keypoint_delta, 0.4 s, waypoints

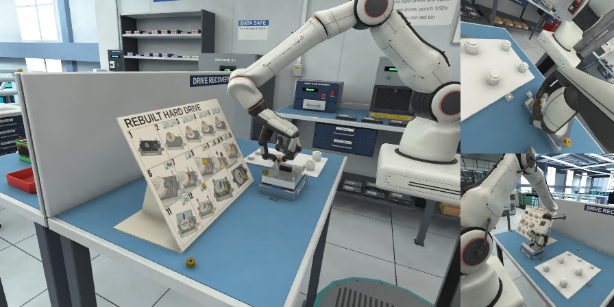R 182 316 894, 3 100 -1, 100 -3 -6, 6, tips 24 48 154, 26 85 156, 9 64 89, -14 61 80, -31 59 72. Base. Camera 369, 1 31 95, 100 -4 0

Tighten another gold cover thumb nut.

R503500497503500485496500529t500499500i499502500m500498509r500499502l500499504
